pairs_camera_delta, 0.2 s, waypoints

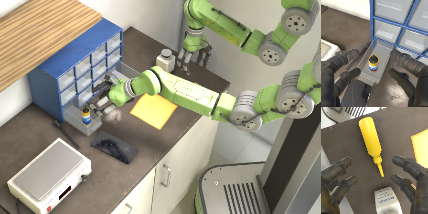R 127 -155 1846, -1 78 62, -80 37 -48, 64, tips 18 -43 147, 18 37 147, -18 37 147, -18 -37 147. L -222 -23 1627, -80 23 55, 23 -73 64, 50, tips 19 33 147, 18 -33 147, -18 -32 146, -18 33 146. Camera 1405, 7 -64 -77

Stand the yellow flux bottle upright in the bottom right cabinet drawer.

R: position x=-11 y=+20 z=+4 rotation rx=+5.5 ry=-8.3 rz=-13.3 grip=-5 thumb thumb_x=+0 thumb_y=+5 thumb_z=+0 index index_x=+0 index_y=+1 index_z=+0 middle middle_x=+0 middle_y=+1 middle_z=+0 ring ring_x=+0 ring_y=-1 ring_z=+0 | L: position x=+0 y=+1 z=+1 rotation rx=+0.7 ry=+0.0 rz=+0.6 grip=+1 thumb thumb_x=+0 thumb_y=+0 thumb_z=+0 index index_x=+0 index_y=+0 index_z=+0 middle middle_x=+0 middle_y=+0 middle_z=+0 ring ring_x=+0 ring_y=-1 ring_z=+0
